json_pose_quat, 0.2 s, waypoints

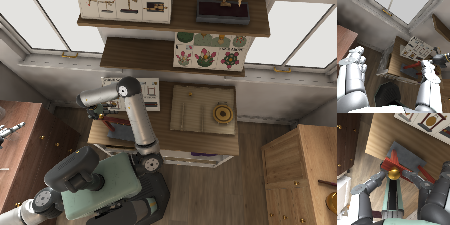R 492 -46 321, 0 0 -100, 1 -100 0, 37, tips 0 -28 145, 23 102 129, 0 27 147, -23 101 131. L 522 364 505, 64 -51 -58, -31 -85 42, 126, tips 0 76 145, 23 -74 147, 0 -74 147, -23 -74 147. Base. Camera -118 -252 1479, 36 -16 -92, -41 -91 0
{"right": {"position": [0.492, -0.046, 0.321], "rotation": [0.000, 1.000, 0.007, 0.001], "gripper": 0.037, "thumb": [0.000, -0.028, 0.145], "index": [0.023, 0.102, 0.129], "middle": [0.000, 0.027, 0.147], "ring": [-0.023, 0.101, 0.131]}, "left": {"position": [0.522, 0.364, 0.505], "rotation": [0.262, 0.886, -0.063, 0.378], "gripper": 0.126, "thumb": [0.000, 0.076, 0.145], "index": [0.023, -0.074, 0.147], "middle": [0.000, -0.074, 0.147], "ring": [-0.023, -0.074, 0.147]}, "base": [0.000, 0.000, 0.000]}

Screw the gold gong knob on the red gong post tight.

{"right": {"position": [0.493, -0.047, 0.321], "rotation": [-0.004, 0.972, 0.236, 0.002], "gripper": 0.038, "ring": [-0.023, 0.103, 0.129]}}
